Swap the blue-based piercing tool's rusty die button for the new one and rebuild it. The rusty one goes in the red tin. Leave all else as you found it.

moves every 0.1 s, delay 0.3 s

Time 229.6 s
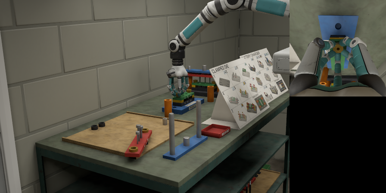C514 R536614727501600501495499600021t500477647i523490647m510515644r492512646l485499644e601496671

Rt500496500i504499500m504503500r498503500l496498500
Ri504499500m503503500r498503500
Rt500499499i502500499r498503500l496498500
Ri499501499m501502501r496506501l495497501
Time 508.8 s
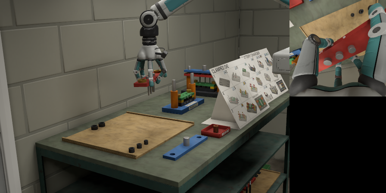C514 R499576625499600500405499531049t500469645i599464638m518529646r483528647l401464638e593470619

R516493534500502500500
R515493534500503500500
R515493534500503500500
R515493534500502500500
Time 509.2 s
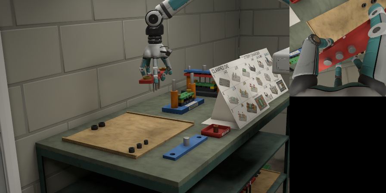C514 R505576640499600501406498535049t500470645i599465638m518529646r483528647l401464638e596466625

R516493535500502500500
R516494535501503500500
R515493534501503500500
R515493533500503500500m495484493r506483493
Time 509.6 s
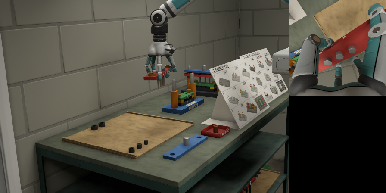C514 R511576655499600500408499538049t500470645i599465638m518529646r483528647l401464638e599464632

R516494534
R516494535500502500500
R515493535501503500500
R515493534501503500500
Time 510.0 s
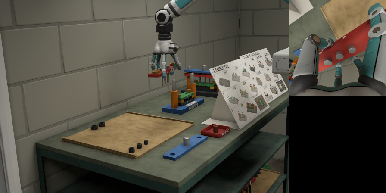C514 R517576670499600501409499542049t500469645i599465638m518529646r483528647l401464638e602463638

R516494533500502500500
R516494534500502500500
R515493535500502500500
R515493534501503500500m496484493r505483493
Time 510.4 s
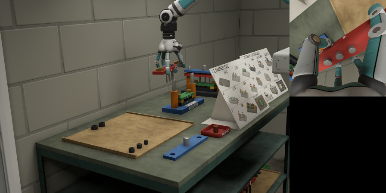C514 R523576686499600501411499546049t500469645i599465638m518529646r483528647l401464638e604463645

R516494534
R515493534500502500500
R515493534500502500500
R515494534500502500500
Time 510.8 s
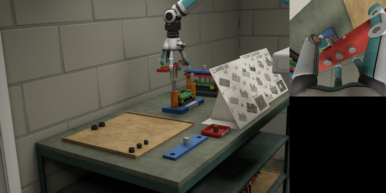C514 R529576701499600501413499549049t500469645i599465638m518529646r483528647l401464638e607465651

R516494534500502500500
R516493534501502500500
R515494534501502500500
R515497533m496483494r504482493
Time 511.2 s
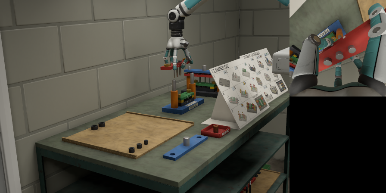C514 R535576716499600501414499551049t500469645i599465638m518529646r483528647l401464638e609468658

R515501532500501500500
R513510527500502500500
R510518522
R506523513
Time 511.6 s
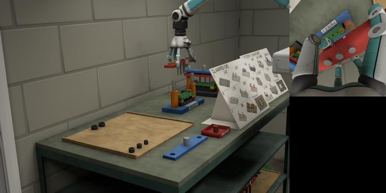C514 R541577731500600501415499553049t500469645i599465638m518529646r483528647l401464638e610472665

R503523505501501501500
R502517500m493486494r508485493
R502510499
R501501499
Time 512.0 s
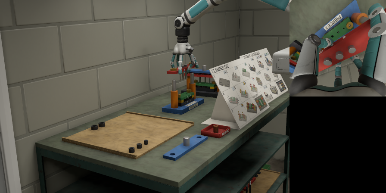C514 R544588740500600501416499555049t500469645i599465638m518529646r483528647l401464638e610481672

R501496499
hold
hold
hold
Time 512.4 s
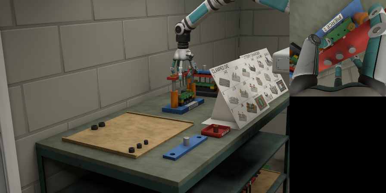C514 R544594740499600501417498555049t500470645i599465638m518529646r483529647l401465638e609484673

hold
hold
R501493498
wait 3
R502494499500500501500
R503494499500500502500
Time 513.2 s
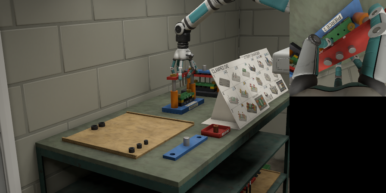C514 R544594739499600501417498555049t500470645i599465638m518529646r483529647l401465638e609484673

R503493499500500502500
R502493499500500502500
R502494499
hold
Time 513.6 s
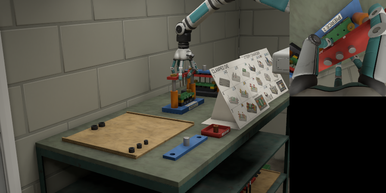C514 R544594739497600501417497555049t500470645i599465638m518529646r483529647l401465638e610483673

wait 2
R501495499
R500496499
R500498499
R501498499501499500500
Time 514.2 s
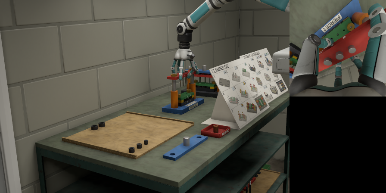C514 R545594739496600501417496555049t500470645i599465638m518529646r483529647l401465638e610482673

R502497499
hold
hold
R501496500
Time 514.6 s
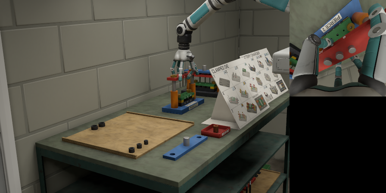C514 R544595739496600502416496555049t500470645i599465638m518529646r483529647l401465638e610483673

R501498500
R501500499
R501502499500500501500
R502506499
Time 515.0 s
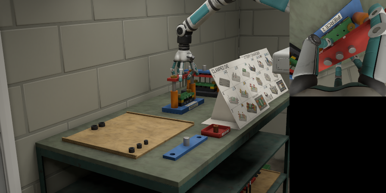C514 R544596739496600502416496555049t500470645i599465638m518529646r483529647l401465638e610484673

R502510500
R502510500
R502508499
R501501499500501501500
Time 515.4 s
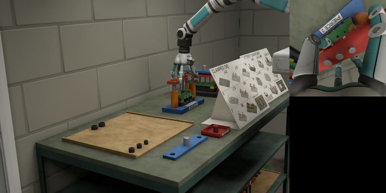C514 R544601739495600502416495555049t500470645i599465638m518529646r483529647l401465638e609486674

R501496499
hold
hold
R502494499501499499500
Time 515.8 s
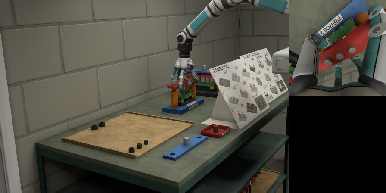C514 R544606739495600502417495555049t500470645i599465638m518529646r483529647l401465638e608489675

R502495499
R501496499
R501497499
R501499499
R501500500
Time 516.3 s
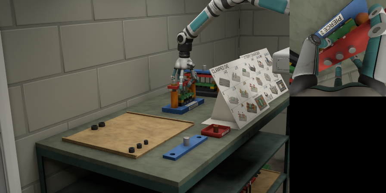C514 R544606739496600502416495555049t500470645i599465638m518529646r483529647l401465638e608489675

R501500500
R502500499
R502498499
hold
